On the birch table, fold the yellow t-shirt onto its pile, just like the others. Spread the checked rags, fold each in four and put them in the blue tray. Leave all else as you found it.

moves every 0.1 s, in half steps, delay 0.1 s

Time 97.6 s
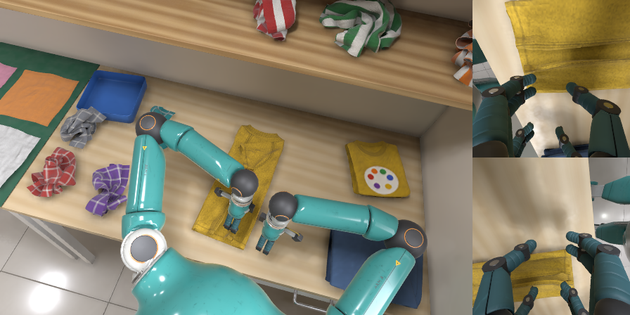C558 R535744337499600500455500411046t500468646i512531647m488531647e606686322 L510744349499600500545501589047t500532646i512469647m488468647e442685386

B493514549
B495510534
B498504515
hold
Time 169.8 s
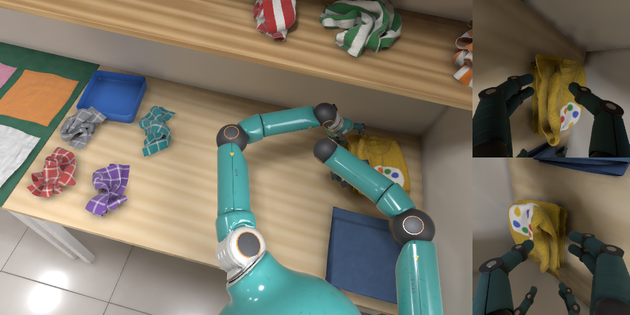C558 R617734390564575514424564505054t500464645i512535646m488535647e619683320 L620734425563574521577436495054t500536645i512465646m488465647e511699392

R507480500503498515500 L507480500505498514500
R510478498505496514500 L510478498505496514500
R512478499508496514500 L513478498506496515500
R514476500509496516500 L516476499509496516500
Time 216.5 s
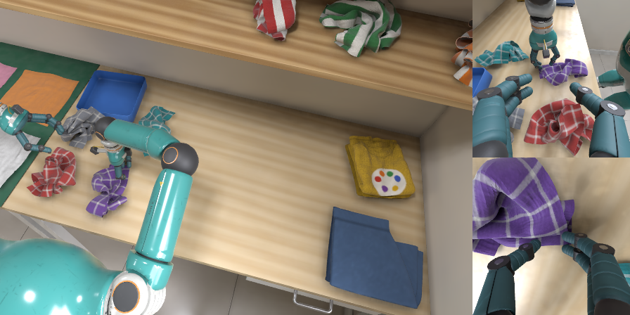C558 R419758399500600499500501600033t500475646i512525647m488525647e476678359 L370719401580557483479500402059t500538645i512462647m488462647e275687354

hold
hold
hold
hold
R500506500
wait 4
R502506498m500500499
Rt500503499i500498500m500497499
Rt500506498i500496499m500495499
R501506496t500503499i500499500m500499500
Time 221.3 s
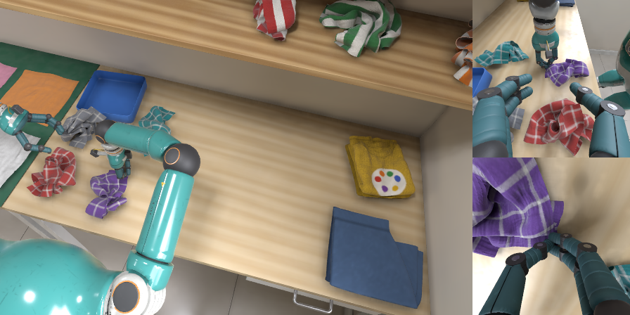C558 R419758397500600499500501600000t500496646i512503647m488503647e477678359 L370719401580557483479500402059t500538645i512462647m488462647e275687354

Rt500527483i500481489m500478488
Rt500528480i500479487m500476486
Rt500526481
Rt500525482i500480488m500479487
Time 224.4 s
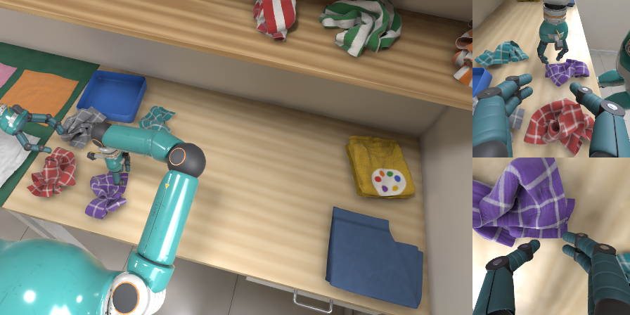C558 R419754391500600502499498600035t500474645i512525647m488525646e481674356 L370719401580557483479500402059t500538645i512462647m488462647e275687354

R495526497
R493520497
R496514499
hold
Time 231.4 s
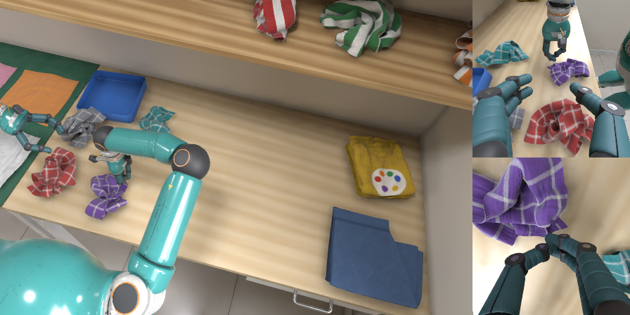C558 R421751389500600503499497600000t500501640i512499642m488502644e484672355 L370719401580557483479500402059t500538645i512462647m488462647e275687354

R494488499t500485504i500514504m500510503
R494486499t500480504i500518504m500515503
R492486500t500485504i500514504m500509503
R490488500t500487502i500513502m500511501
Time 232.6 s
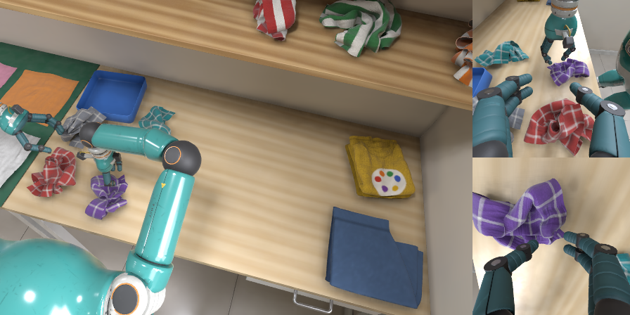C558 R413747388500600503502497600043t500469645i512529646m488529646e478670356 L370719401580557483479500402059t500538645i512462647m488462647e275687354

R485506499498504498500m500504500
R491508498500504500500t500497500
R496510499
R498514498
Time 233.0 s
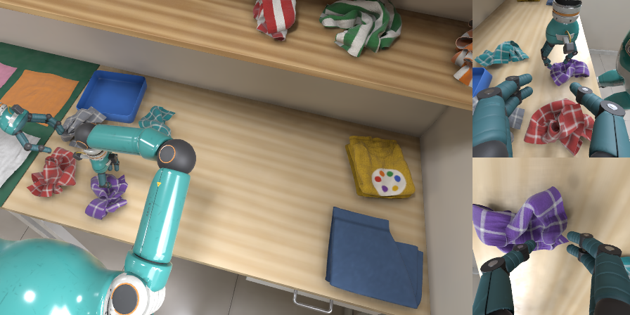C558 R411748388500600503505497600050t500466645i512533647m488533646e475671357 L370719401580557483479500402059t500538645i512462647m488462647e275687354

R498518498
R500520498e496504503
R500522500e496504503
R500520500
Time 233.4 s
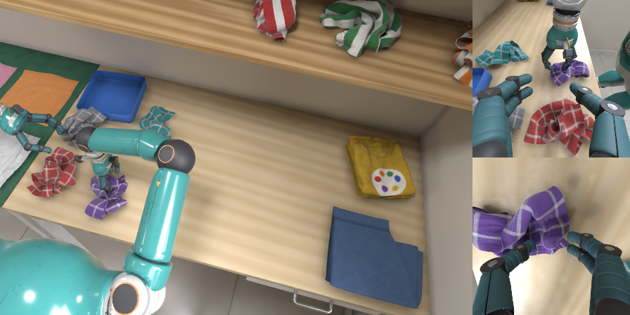C558 R411752388500600503505497600050t500466645i512533647m488533646e475672357 L370719401580557483479500402059t500538645i512462647m488462647e275687354

R498520500
R500518500
R500516500
hold
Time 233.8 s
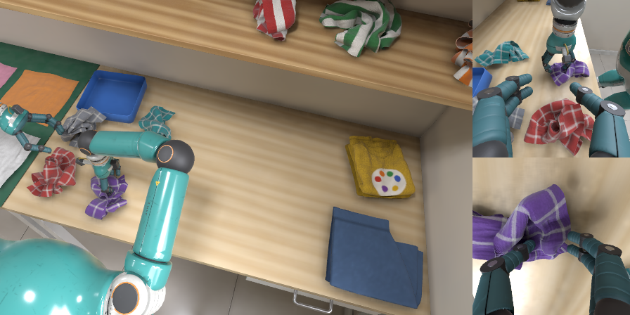C558 R410757388500600503505497600050t500466645i512533647m488533646e474674358 L370719401580557483479500402059t500538645i512462647m488462647e275687354

hold
hold
R500502500
hold
R500504500
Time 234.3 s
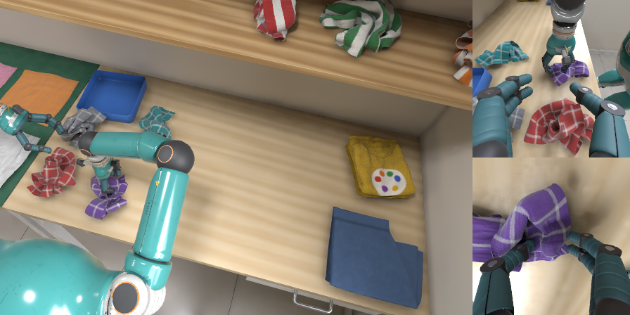C558 R410757388500600503505497600050t500466645i512533647m488533646e474674359 L370719401580557483479500402059t500538645i512462647m488462647e275687354

R500506500
R500506500
R500504500
R500504500
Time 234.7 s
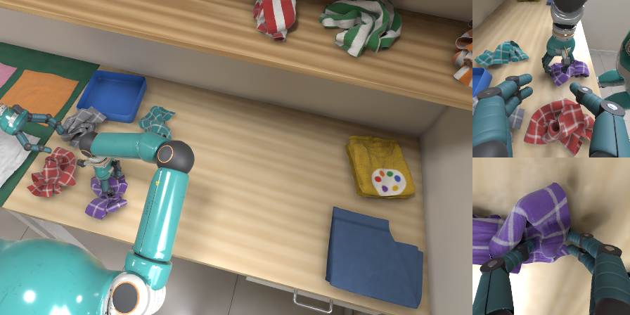C558 R410758388500600503505497600050t500466645i512533647m488533646e474675359 L370719401580557483479500402059t500538645i512462647m488462647e275687354

R500506500
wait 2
Rt500502500i500497499m500498500
Rt500509499i500493499m500493499
Rt500515497i500488498m500488498
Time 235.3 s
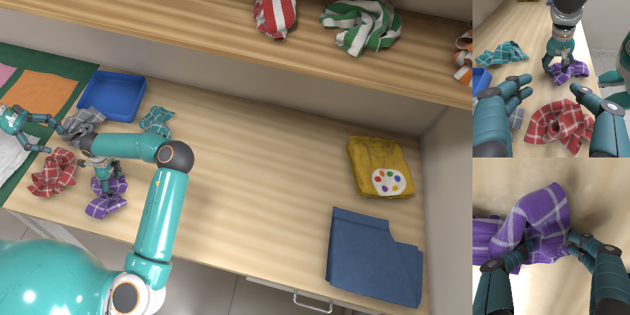C558 R410758388500600502505498600048t500467645i512532646m488532646e474675359 L370719401580557483479500402059t500538645i512462647m488462647e275687354

R500504500t500516497i500488498m500488498
R500504500t500514497i500488498m500489498
Rt500506499i500493499m500494499
R500502500t500501501i500497500m500497500
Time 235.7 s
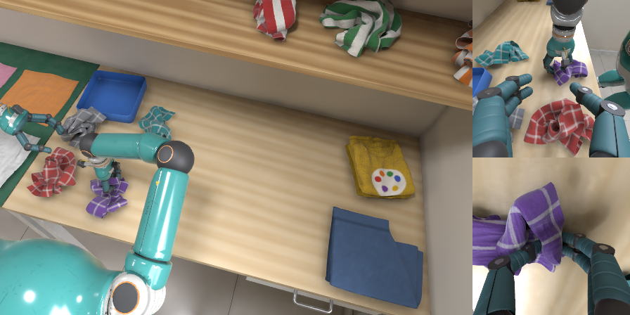C558 R410759388500600503505497600018t500484642i512518644m488519644e474675359 L370719401580557483479500402059t500538645i512462647m488462647e275687354

R500502500i500500501m500499501
R500504500t500497502i500501501m500501501
Ri500501501m500501501
Rt500496502i500501501m500501501
Rt500493502i500504501m500503501
R500504500t500491503i500507501m500506501
Rt500490503i500507501m500507501
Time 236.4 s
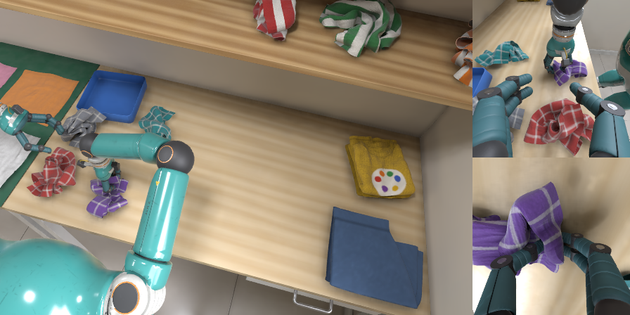C558 R410759388500600503505497600022t500482643i512520646m488520646e474675359 L370719401580557483479500402059t500538645i512462647m488462647e275687354

Rt500490503i500506501m500506501
Rt500490502
R502504498t500490502i500501500m500501500
Rt500490502
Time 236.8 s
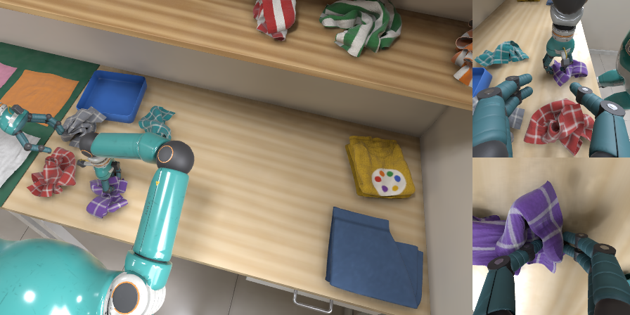C558 R410759388500600503505497600033t500476644i512526647m488526647e474675359 L370719401580557483479500402059t500538645i512462647m488462647e275687354

Rt500500501i500498500m500498500
Rt500509498i500493498m500493498
Rt500516496i500488497m500488497
R500504500t500517494i500488496m500488496
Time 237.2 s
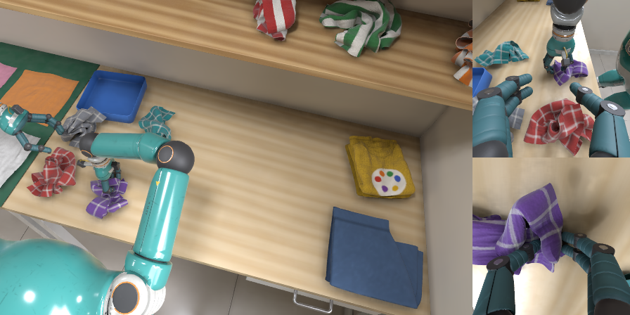C558 R410759388500600502505498600021t500482643i512519645m488520645e474675359 L370719401580557483479500402059t500538645i512462647m488462647e275687354

Rt500515495i500488497m500488497
Rt500507499i500493499m500493499
R500502500t500501502i500498501m500498501
R500504502t500499502i500499501m500500501
Rt500498502i500500501m500500501
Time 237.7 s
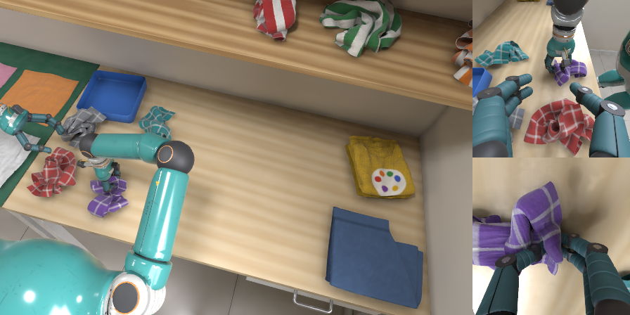C558 R410759388500600503505497600005t500490642i512512644m488513644e474675359 L370719401580557483479500402059t500538645i512462647m488462647e275687354

Rt500497502i500501501m500501501
hold
Rt500495502i500503501m500503501
Rt500493503i500505502m500505502
Rt500492503
Rt500491503i500505502m500505502
Rt500491502i500505501m500505501
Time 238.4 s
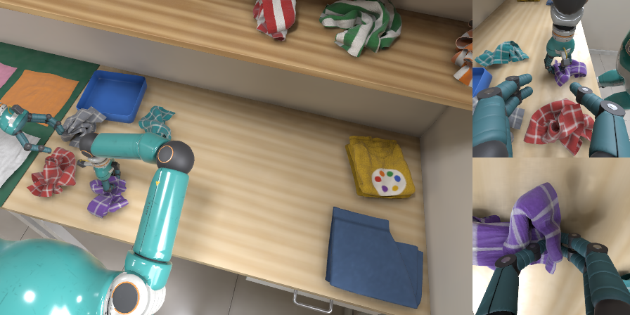C558 R410759388500600503505497600012t500486644i512515646m488515646e474675359 L370719401580557483479500402059t500538645i512462647m488462647e275687354

R502506498t500496502i500501501m500501501
R502506498t500501500i500499500m500499500
Rt500506499i500495499m500495499
R500504500t500510496i500492497m500492497
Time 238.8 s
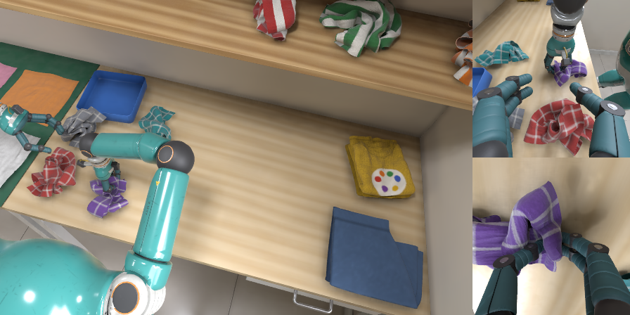C558 R410758388500600503505497600015t500484645i512516646m488516646e474675359 L370719401580557483479500402059t500538645i512462647m488462647e275687354

R500504500t500515494i500488496m500488496
Rt500514493i500488495m500488495
R500502500t500511495i500490497m500491497
R500504500t500510496i500492497
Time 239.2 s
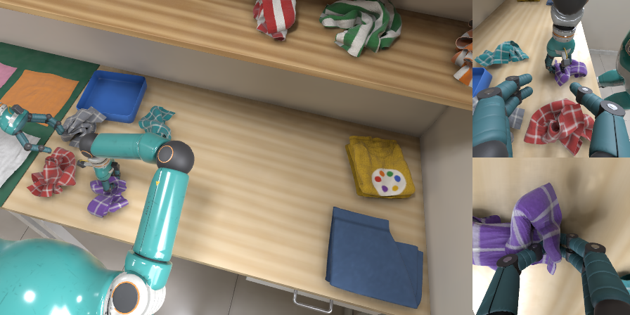C558 R410759388500600503505497600003t500491643i512510645m488511645e474675359 L370719401580557483479500402059t500538645i512462647m488462647e275687354

Rt500509497i500493498m500493498
Rt500508497i500494498m500494498
Rt500507497
Rt500506498i500495499m500495499
Rt500511495i500491497m500491497
Rt500515492i500487495m500487495
Rt500522488i500482492m500482492
Rt500523486i500481491m500481491
Ri500481491m500481491
Rt500523486
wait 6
R504492499498500502500
R506480499
R508468500499500504500
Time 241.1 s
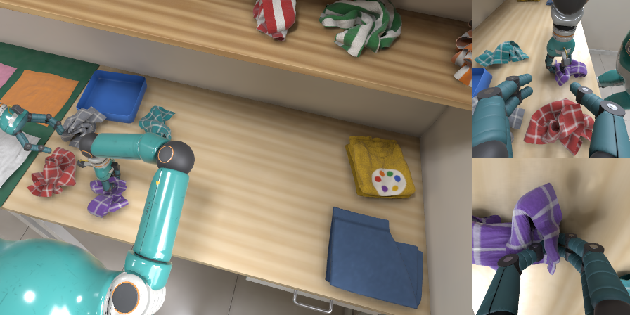C558 R411758388499600502505498600002t500491643i512509645m488510645e475675358 L370719401580557483479500402059t500538645i512462647m488462647e275687354

R508462500499500506500
R510456500500502508500
R512450500498502511500
R515446501498502511500
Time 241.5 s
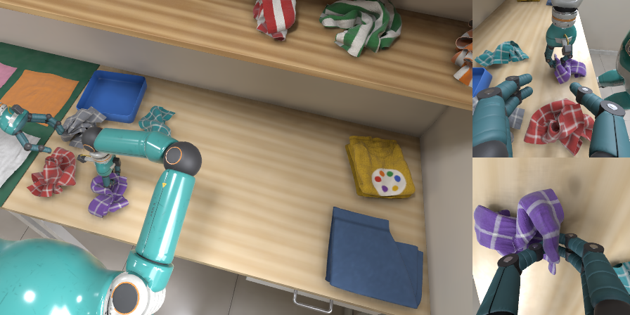C558 R413749387494600502506498600002t500491643i512509645m488510645e482672355 L370719401580557483479500402059t500538645i512462647m488462647e275687354

R516444501499502513500e536480476
R518438500499502515500
R520434500497504517500
R524434499496504519500
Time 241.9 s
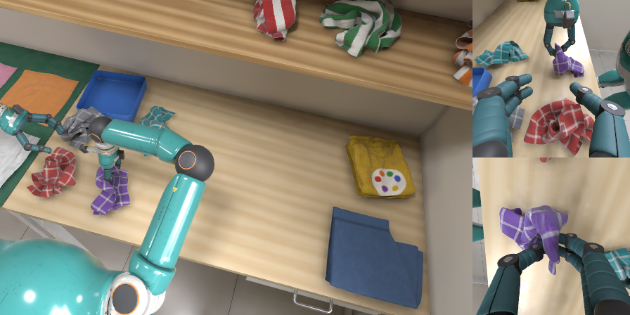C558 R416736387484599501507500600002t500491643i512509645m488510645e490668350 L370719401580557483479500402059t500538645i512462647m488462647e275687354

R527432501497506523500
R531430502497506527500e557498462
R535428501498508529500e557498458
R535426503496508531500e555504458
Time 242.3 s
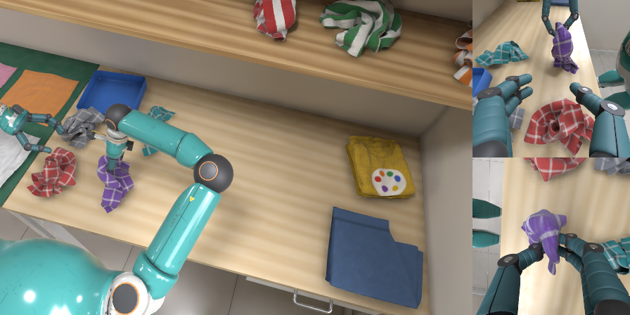C558 R422721387466594501511503599002t500491643i512509645m488510645e503668341 L370719401580557483479500402059t500538645i512462647m488462647e275687354

R533428503496508531500
R531430502498508529500
R529432500497508527500
R527432501497508527500
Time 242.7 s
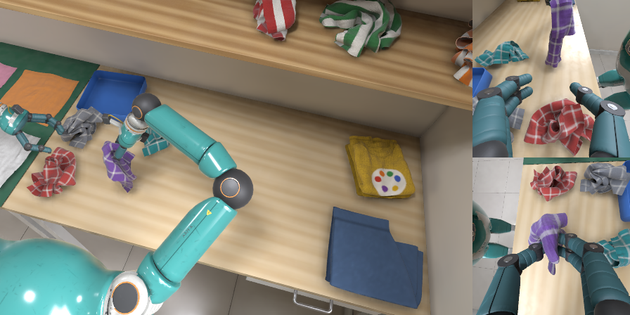C558 R428705387446584502516508598002t500491643i512509645m488510645e512670334 L370719401580557483479500402059t500538645i512462647m488462647e275687354

R523434501497506527500
R520438500497506525500m500481491e519502476
R518442500499506523500
R516446501498506521500
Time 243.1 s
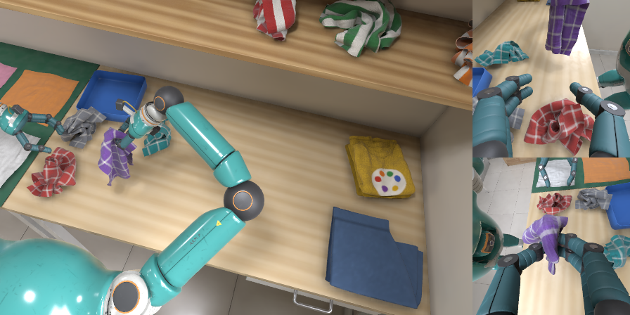C558 R433691387431572504518513597002t500491643i512509645m488510645e517671328 L370719401580557483479500402059t500538645i512462647m488462647e275688354

R516450501498506519500
R515454501497506517500
R510460500499504515500
R508466500499504515500e509514496
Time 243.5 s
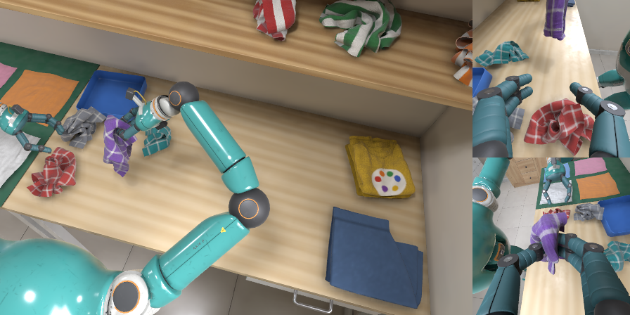C558 R436680387422562506520516597001t500491643i512509645m488510645e519672325 L370719401580557483479500402059t500538645i512462647m488462647e275688354

R508472500499504513500e508518500
R506484501e504512501
hold
hold
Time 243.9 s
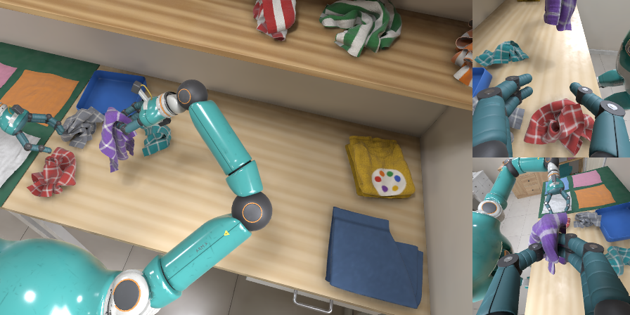C558 R437675387418556508521518596001t500491643i512509645m488510645e520674326 L370719401580557483479500402059t500538645i512462647m488462647e275688354

hold
E499499
E493485
E483460
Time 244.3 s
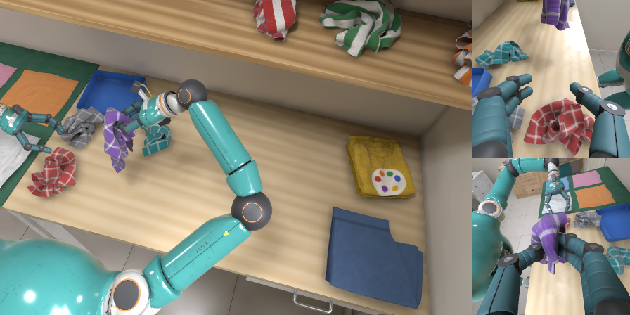C558 R437675387418556507521518596001t500491643i512509645m488510645e520674326 L370719401580557483479500402059t500538645i512462647m488462647e275688354

E473438
E471434
E479451
hold
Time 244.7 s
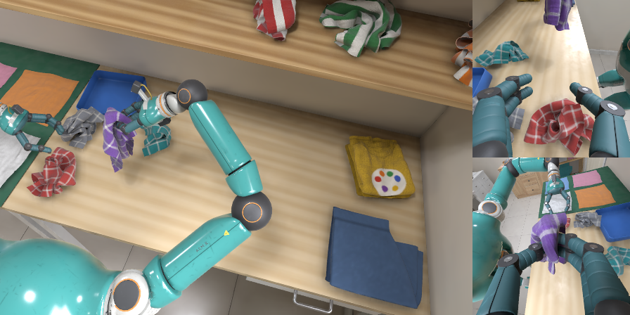C558 R437675387418557507521518596001t500491643i512509645m488510645e520674326 L370719401580557483479500402059t500538645i512462647m488462647e275688354

hold
hold
hold
hold
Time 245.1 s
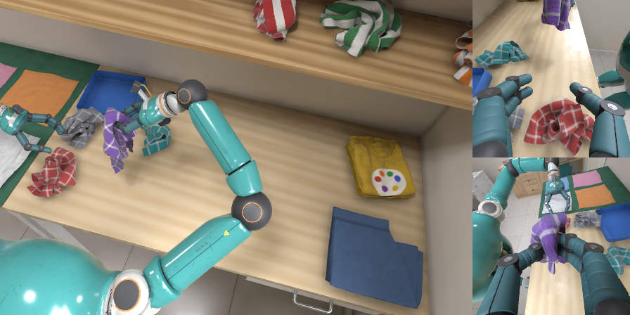C558 R437675387418557507521518596001t500491643i512509645m488510645e520674326 L370719401580557483479500402059t500538645i512462647m488462647e275688354

hold
hold
hold
hold
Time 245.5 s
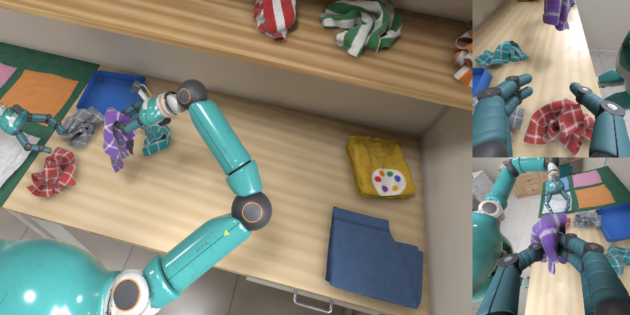C558 R437675387418557507521518596001t500491643i512509645m488510645e520674326 L370719401580557483479500402059t500538645i512462647m488462647e275688354

hold
hold
hold
hold
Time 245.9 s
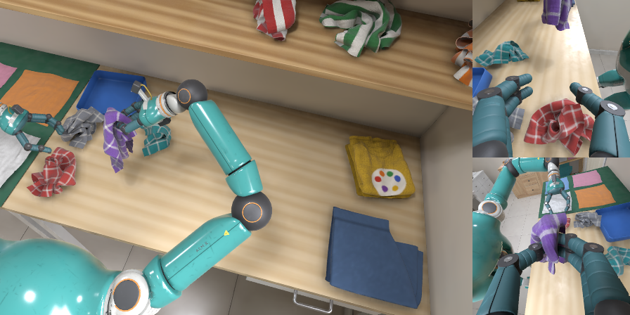C558 R437675387418557507521518596001t500491643i512509645m488510645e520674326 L370719401580557483479500402059t500538645i512462647m488462647e275688354

hold
hold
hold
B497500500
B486499500
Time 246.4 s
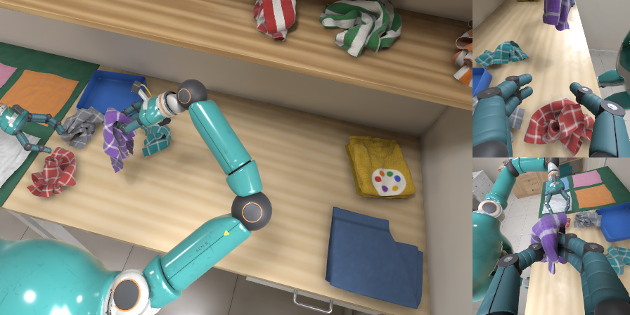C558 R437675387418557507521518596001t500491643i512509645m488510645e520674325 L370719401580557483479500402059t500538645i512462647m488462647e275688353

B471499500
B457499500
B451498500
B455498500
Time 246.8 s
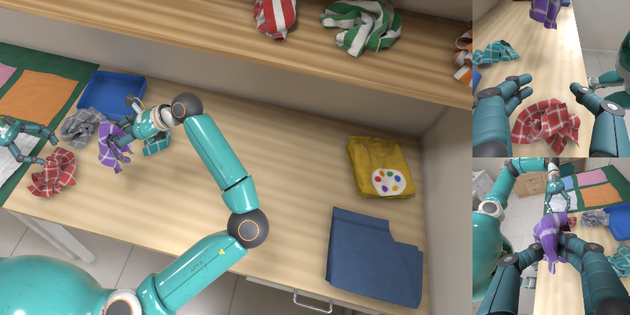C558 R433675370418557507521518596001t500491643i512509645m488510645e517674310 L366719385580557483479500402059t500538645i512462647m488462647e272688338

B467499500
B484499500
hold
hold
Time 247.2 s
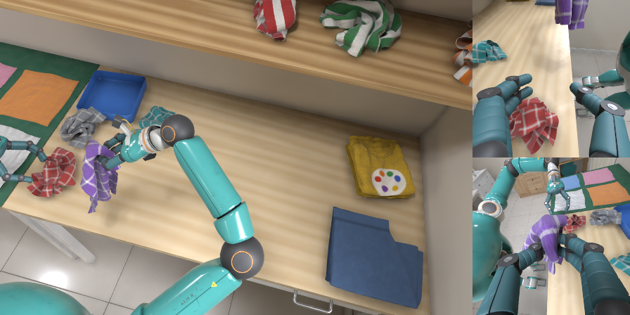C558 R432675361418557508521518596001t500491643i512509645m488510645e515674300 L364719376580557483479500402059t500538645i512462647m488462647e270687328

hold
hold
hold
hold
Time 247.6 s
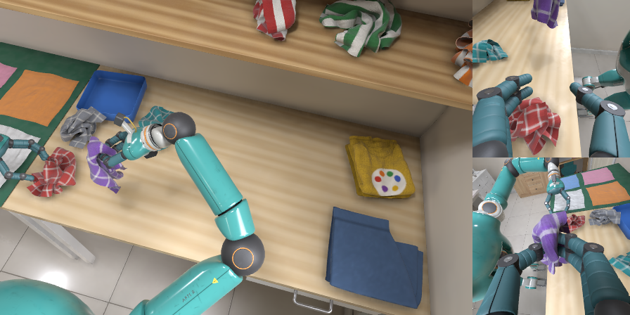C558 R432675362418557507521518596001t500491643i512509645m488510645e515674301 L365719376580557483479500402059t500538645i512462647m488462647e270688329

hold
R499500504500504500500 L503500501499496498500
R497500510500510500500 L508500504501494497500
R496500512500514500500 L510502505503492497500
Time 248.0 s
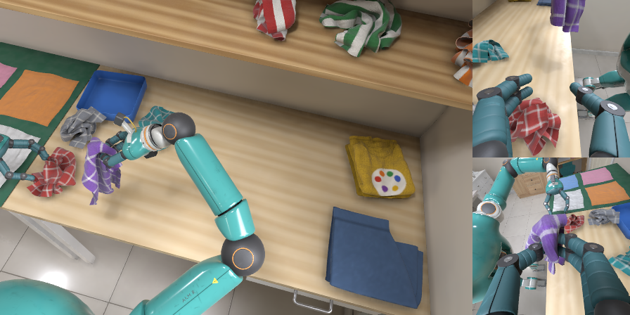C558 R432675363418556510524518595001t500491643i512509645m488510645e515674301 L365719377581557485481501402059t500538645i512462647m488462647e270687329

R496500514500516500500 L511502507502490495500t500499500i500501500m500501500
R497500516500518500500 L511502507500488494500
R495502517500518500500 L513502506502486493500
R496502518500520500500 L515502507502484495500
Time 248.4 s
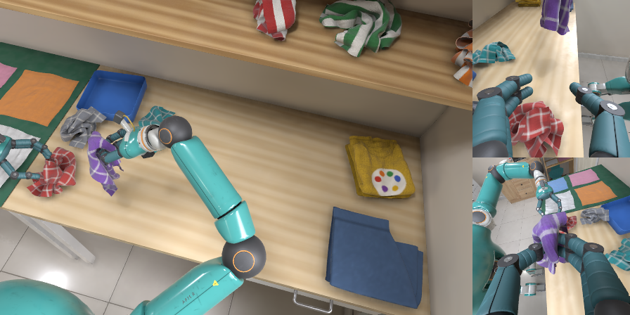C558 R431675367420556520536518591001t500491643i512509645m488510645e516673299 L368719379584553493490503401058t500538645i512463647m488463647e269686327

R496502520500524500500 L516502509502484493500t500499500i500501500m500501500
R495500521500526500500 L516502509504484492500
R493500522500526500500 L516502509504482492500
R493502523500528500500t500523486 L518502511503480490500i500501500
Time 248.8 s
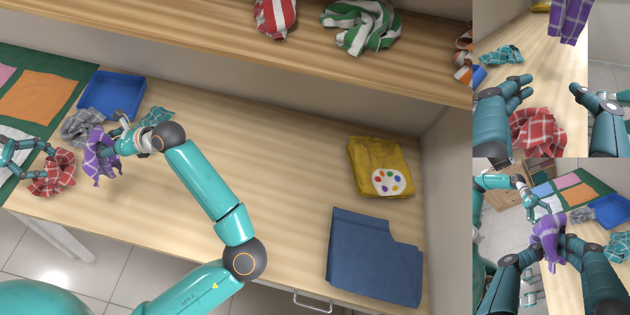C558 R430675371424556533550518585001t500491643i512509645m488510645e516672298 L371720381587550503501505400057t500537645i512463647m488463647e269685325

R492502526499530498500 L520504510503480490500
R492502526499532498500e489472493 L520504510503480490500i500501500m500501500
R492502526502532499500 L519502512503480490500
R492502526502532499500 L519504512503478490500t500496499i500503499m500503499
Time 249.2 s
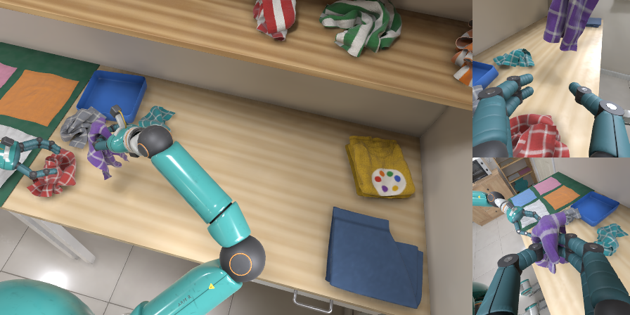C558 R429675378435556551570518569001t500491643i512509645m488510645e514666296 L376720384589542519518506402056t500537645i512464647m488464647e268685324

R492504526500532500500 L521504512504478492500t500499500i500501500m500501500
R492502526500532500500 L521504512504480492500t500497500i500503500m500503500
R492502526500530500500e479482514 L521502512503480490500t500501500i500500501m500500501
R493502517499520498500e486492513 L515502507502486493500t500501500m500499500
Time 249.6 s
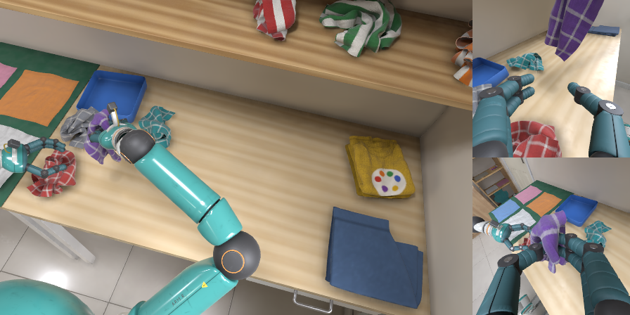C558 R427676384449556565584518551001t500491643i512509645m488510645e510661297 L380721387587536534534507406051t500535645i512466647m488466647e269686326

R498500507500510500500 Li500499500m500499500
L500500500
hold
Le496510499
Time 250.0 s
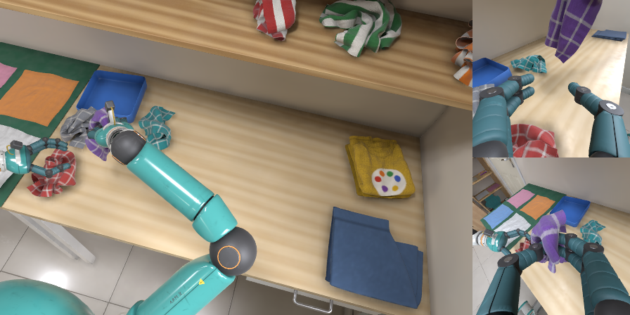C558 R427676385451556567586518547001t500491643i512509645m488510645e509661298 L381721387587535536536507407053t500536645i512465647m488465647e269687326

hold
hold
Le498514501
hold
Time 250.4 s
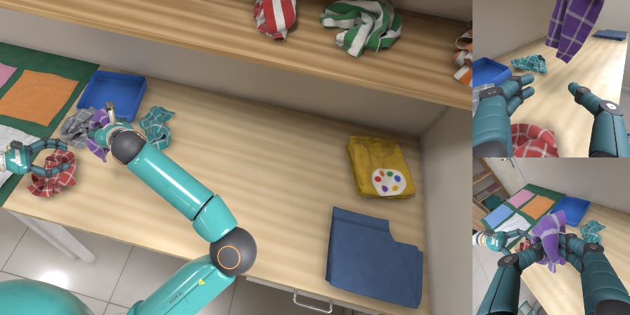C558 R427676385451556567586518547001t500491643i512509645m488510645e509661298 L381721387587535536536507407053t500536645i512465647m488465647e268689326

Le496520501
Le494526502
Le494530502
Le494530502
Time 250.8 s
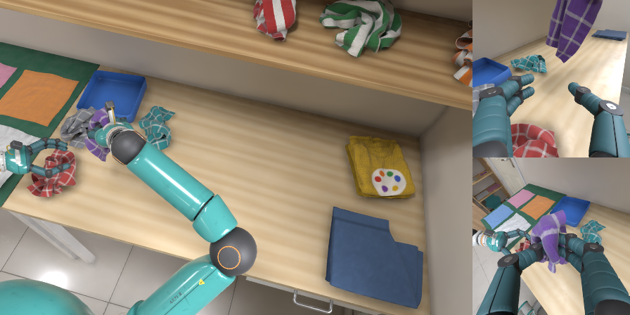C558 R427676385451556567586518547001t500491643i512509645m488510645e509661298 L381721387587535536536507407053t500536645i512465647m488465647e267694326

Le495540504
Le496552506
R499500503500504500500 L503502501500496500500t500500501i500501500m500501500e498548507
R496502514500514500500e488498515 L509502507501488496500e503524509
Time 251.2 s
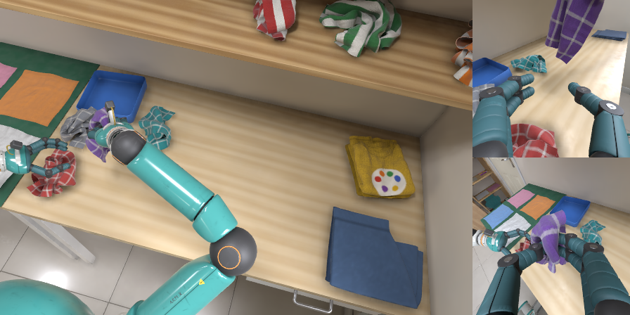C558 R427676385452556567587518547001t500491643i512509645m488510645e509661298 L381721387586535537537507407054t500536645i512465647m488465647e266703327

R493504522499524498500e479496524 L516504509502484493500e506520513
R492502526499530498500e473494531 L520502510503482490500t500499500
R490500527500532500500e468494535 L521502512503478490500t500498500i500501500m500501500
R491500529501532502500e468496535 L522500514505478490500
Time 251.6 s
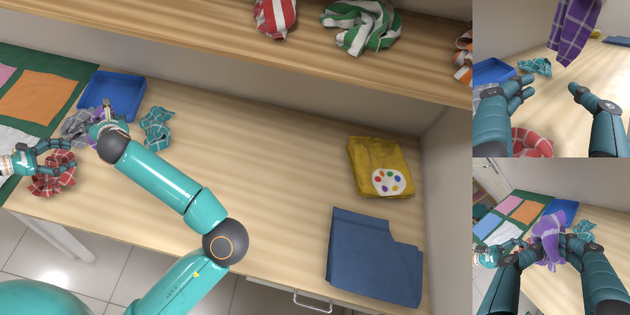C558 R426676390467557575594518528001t500492643i512509645m488510645e504660304 L385721389583529548549505413052t500535646i512466647m488466647e269714332

R493502528500530500500e466500537 L520500514505478490500
R492502526500530500500e464502538 L519502512504480492500i500501500
R491502524500528500500e462504537 L518504511504482492500m500501500
R491502524500526500500e461500533 L518504511504482492500
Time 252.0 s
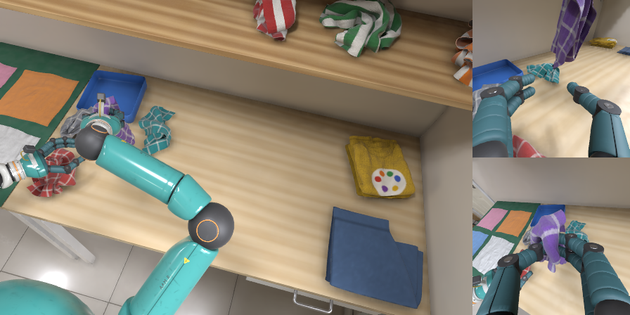C558 R424676396484557581598518507001t500492643i512509645m488510645e496660312 L390722392576522561562504421050t500534646i512467647m488466647e277733337

R493502523500524500500e464502530 L518502509502484493500i500501500m500501500
R495500521502522499500e466506529 L516500509502484493500
R494502519499520498500e467506526 L515504507502486493500
R494502519499518498500e468504524 L515502506502488495500
